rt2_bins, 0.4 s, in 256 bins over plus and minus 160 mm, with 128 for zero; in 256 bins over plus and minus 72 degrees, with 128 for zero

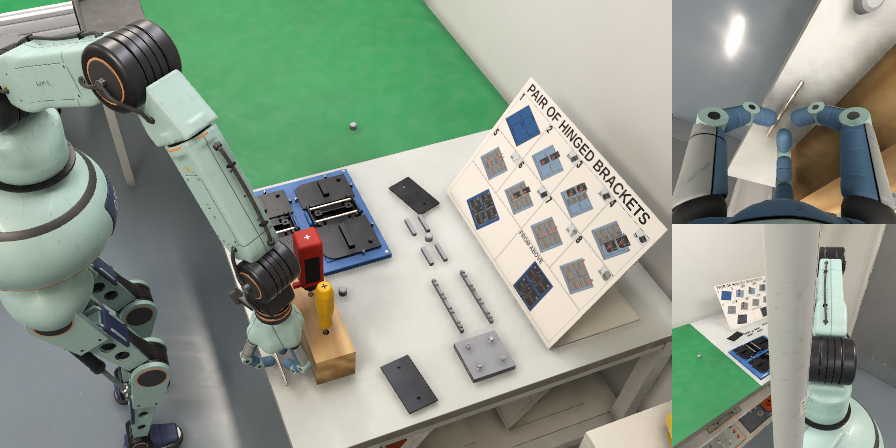R 301 -467 815, 1 0 -100, 100 -1 1, 18, tips 0 -17 132, 15 8 132, -14 8 132. Base. Camera 152 -1147 1927, 24 63 -74, 93 -36 -1

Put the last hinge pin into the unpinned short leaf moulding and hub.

0 128 128 117 128 128 130 222 128 128 128 128 128 128 128 128 128 128 128 128
